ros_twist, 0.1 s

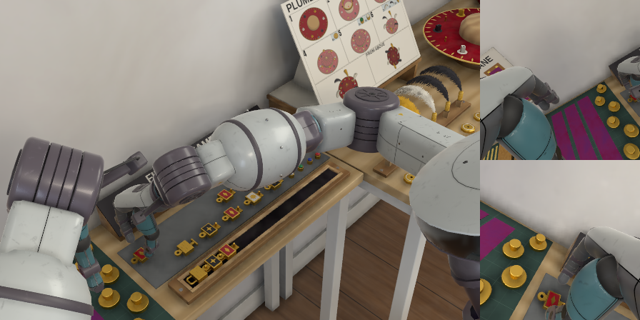R 783 123 829, 0 12 -99, 100 0 0, 22, tips 21 29 153, 22 88 155, 9 55 92. L 641 321 1079, 0 0 -100, -100 0 0, 119, tips 22 14 152, 30 -130 154, 6 -130 154. Base. Camera 72 514 1689, 55 -53 -64, -73 -69 -5

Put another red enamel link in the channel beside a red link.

right_twist: {linear: {x: 0.004, y: 0.006, z: -0.060}, angular: {x: 0.00, y: 0.00, z: 0.00}}
right_gripper: {position: 0.022}
right_thumb: {thumb_x: 0.000, thumb_y: 0.000, thumb_z: 0.000}
right_index: {index_x: 0.000, index_y: 0.000, index_z: 0.000}
right_middle: {middle_x: 0.000, middle_y: 0.000, middle_z: 0.000}
left_twist: {linear: {x: 0.000, y: 0.000, z: 0.000}, angular: {x: 0.00, y: 0.00, z: 0.00}}
left_gripper: {position: 0.119}
left_thumb: {thumb_x: 0.000, thumb_y: 0.000, thumb_z: 0.000}
left_index: {index_x: 0.000, index_y: 0.000, index_z: 0.000}
left_middle: {middle_x: 0.000, middle_y: 0.000, middle_z: 0.000}
cmd_vel: {linear: {x: 0.000, y: 0.000}, angular: {z: 0.00}}
